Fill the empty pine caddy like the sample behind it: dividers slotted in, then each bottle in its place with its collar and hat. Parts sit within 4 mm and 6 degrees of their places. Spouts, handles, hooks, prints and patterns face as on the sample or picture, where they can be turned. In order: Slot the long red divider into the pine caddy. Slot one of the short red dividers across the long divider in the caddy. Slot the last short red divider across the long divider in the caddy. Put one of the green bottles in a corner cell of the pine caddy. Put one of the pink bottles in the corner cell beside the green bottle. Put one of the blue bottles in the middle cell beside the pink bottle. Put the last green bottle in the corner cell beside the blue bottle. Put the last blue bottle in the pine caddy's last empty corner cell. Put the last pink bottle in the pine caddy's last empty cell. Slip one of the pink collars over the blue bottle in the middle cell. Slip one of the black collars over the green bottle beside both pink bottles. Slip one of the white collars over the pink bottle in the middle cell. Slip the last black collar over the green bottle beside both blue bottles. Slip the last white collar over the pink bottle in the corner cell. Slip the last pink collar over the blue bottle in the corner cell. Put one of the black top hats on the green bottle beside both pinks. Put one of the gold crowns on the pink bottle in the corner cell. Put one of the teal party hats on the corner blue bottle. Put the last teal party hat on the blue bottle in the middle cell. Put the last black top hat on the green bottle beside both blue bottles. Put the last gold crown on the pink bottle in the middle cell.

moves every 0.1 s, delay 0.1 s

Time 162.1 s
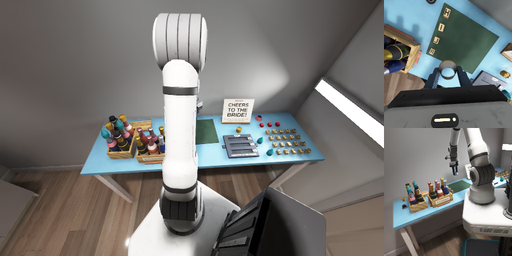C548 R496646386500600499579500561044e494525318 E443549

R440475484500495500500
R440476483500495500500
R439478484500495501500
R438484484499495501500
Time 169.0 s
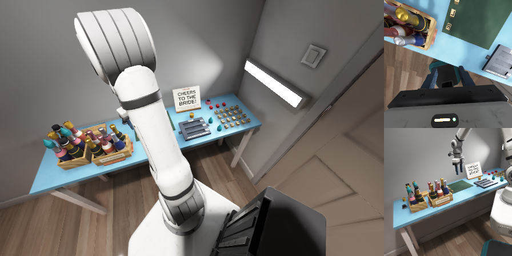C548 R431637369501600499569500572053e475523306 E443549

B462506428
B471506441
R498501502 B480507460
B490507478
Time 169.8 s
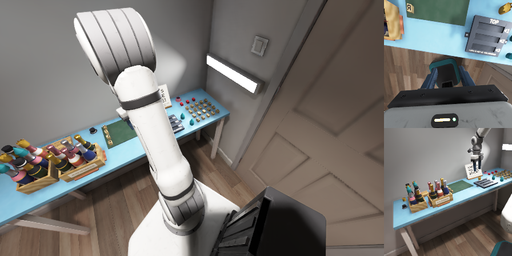C548 R431637369500600499569500572053e471523307 E443549

B536505432
B543503414
R501500501 B549500400
B553498391
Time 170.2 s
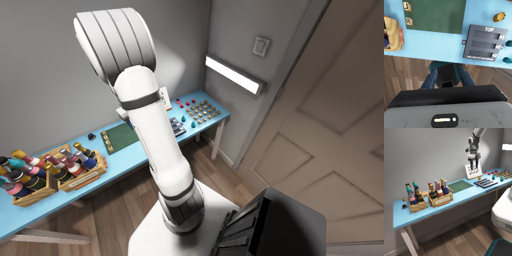C548 R431637369501600500569500572053e471523309 E443549

B554497390
B553495392
B551492398
B546491407
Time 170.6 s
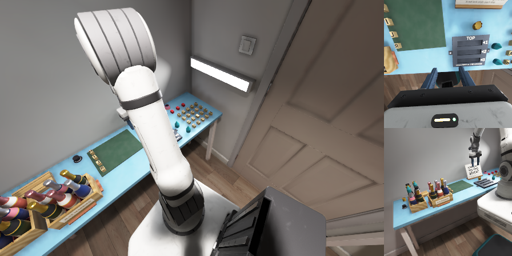C548 R431637369501600499569500572053e472523309 E443549

B540489422
B532487445
B522485468
R500499498 B512483492
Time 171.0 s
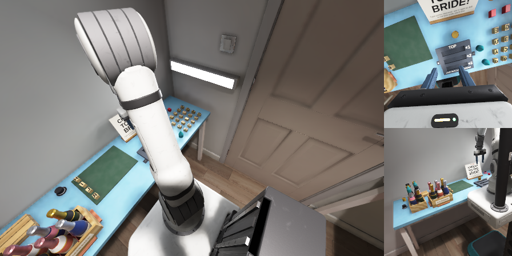C548 R431637369501600499569500572053e473523307 E443549

R499499498
hold
hold
hold
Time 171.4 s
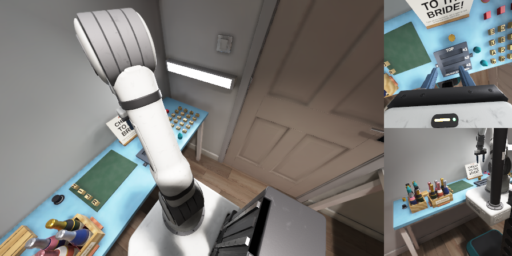C548 R431637369501600499569500572053e472523307 E443549

hold
hold
hold
hold
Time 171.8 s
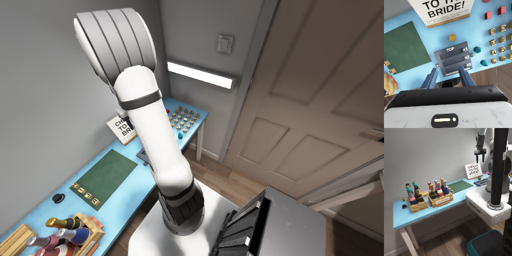C548 R431637369501600499569500572053e472523307 E443549

B500500500 E508500
E530500
E564500
E599500
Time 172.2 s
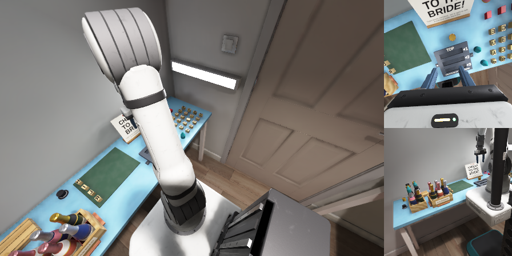C548 R444637374501600499575500566053e480523309 E448549

E625500
E636500
E629500
E606500
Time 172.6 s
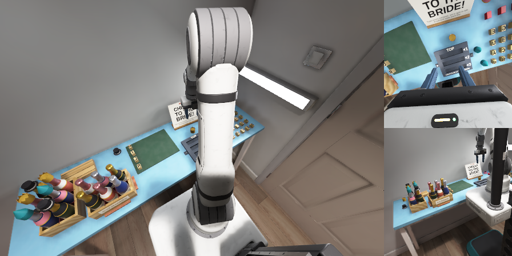C548 R525637384500600499598500520053e524523309 E478549

E571500
hold
hold
hold
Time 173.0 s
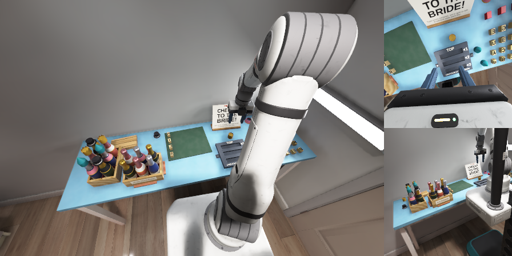C548 R562637373500600499600500496053e543523301 E492549

hold
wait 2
R507501505
R516504511500501500534
R528507521500502500500
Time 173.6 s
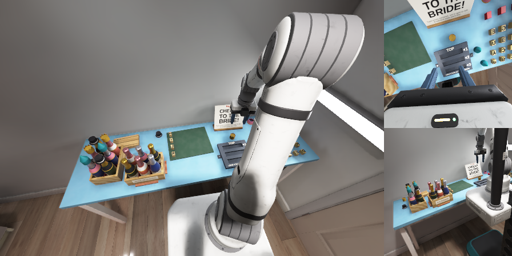C548 R564637374500600499600500495053e545524303 E492549

R537510528500503500500
R545512534500504500500
R550515538500505500500
R550517540500505500500
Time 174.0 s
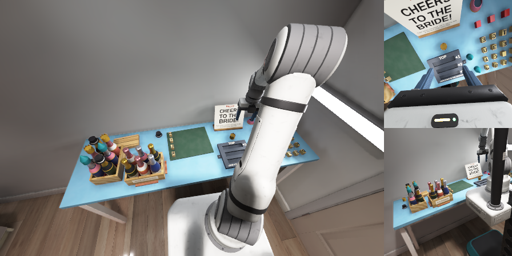C548 R580641386499600499600500491081e554532316 E492549

R548519542501505499500
R545520543501506499500
R543522545501506499500
R539527547500506500500
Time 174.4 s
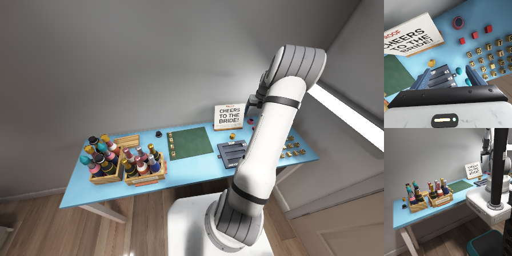C548 R599649402500600499599500483087e565548331 E492549

R535532546500506500500
R529540543501506500500
R523546539501505499500
R516548533501504499500
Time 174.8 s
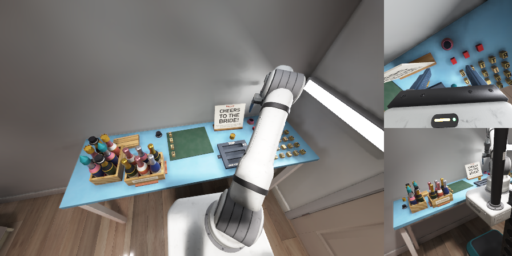C548 R612663420499600499597501475087e574572345 E492549

R511545527501503499500
R507535518
R504524511501501500500
R501512505
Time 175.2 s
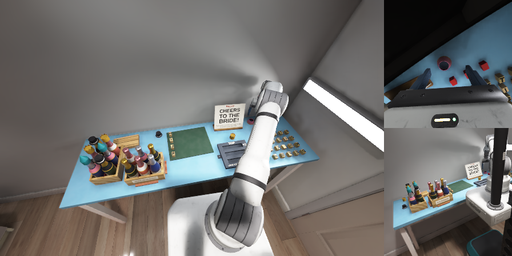C548 R617679429500600499596500472087e577591351 E492549

hold
hold
hold
hold
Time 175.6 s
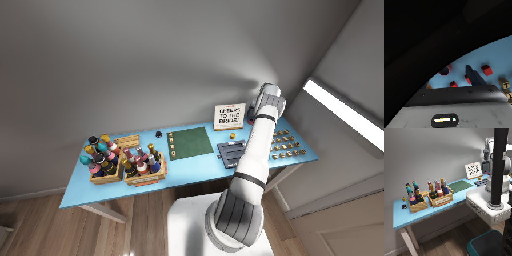C548 R617681430499600500596500471087e577592352 E492549

R494502496500500500468
R489505492
R488512492
R492518494
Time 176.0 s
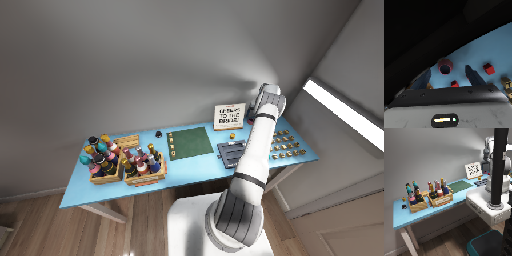C548 R614683428499600500596500471077e576588351 E492549

R497519497
R499515498
R500508499
hold
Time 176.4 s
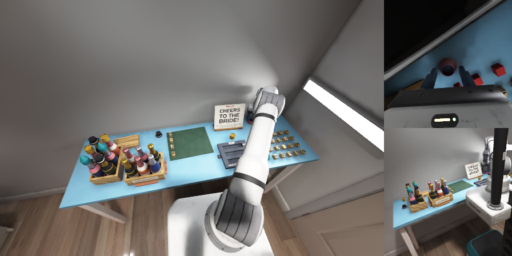C548 R613690427499600499596500471055e576590352 E492549

hold
hold
R500500501
R500500502500500500489
R500500502
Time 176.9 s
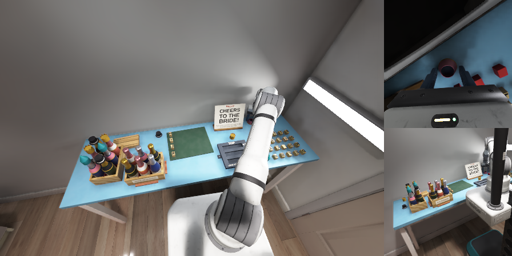C548 R613690427499600499596500471055e576591352 E492549

hold
hold
hold
R500502500
R500504500
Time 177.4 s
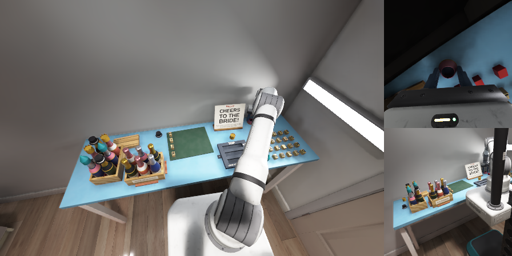C548 R613690428499600499596500471044e576591352 E492549

R500505499
R500505499
hold
hold
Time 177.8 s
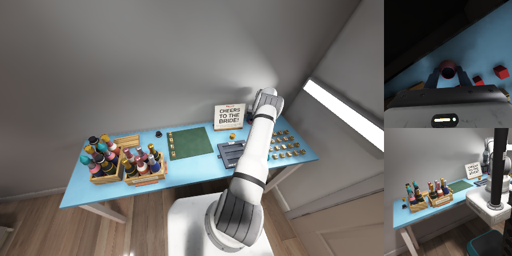C548 R613691428500600500596500471045e576592353 E492549

hold
R500494500
R500483499
R498466497500501500500
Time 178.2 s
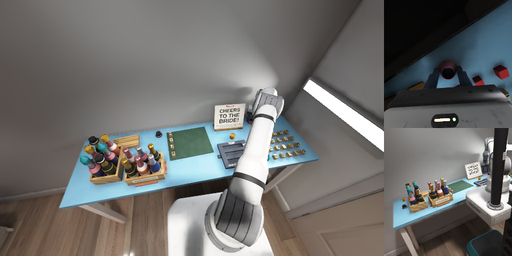C548 R613689427499600499596500471044e576590352 E492549

R494454492
R487447483500502500500
R480448473500502500500
R473455462500503500500
